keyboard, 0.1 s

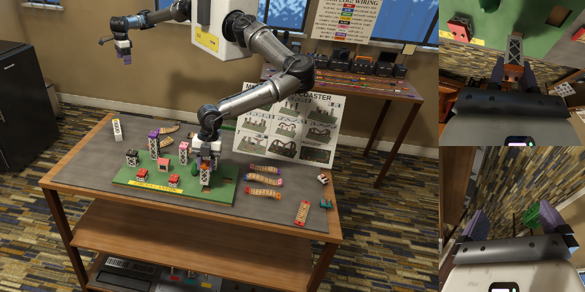R -473 574 1552, 0 100 0, -56 0 83, 94. L -8 647 781, -3 98 -20, 99 1 -14, 29. Base. Camera 782, 4 58 81, 100 -6 0

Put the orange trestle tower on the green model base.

L> d2 f6 s2 e1 x29
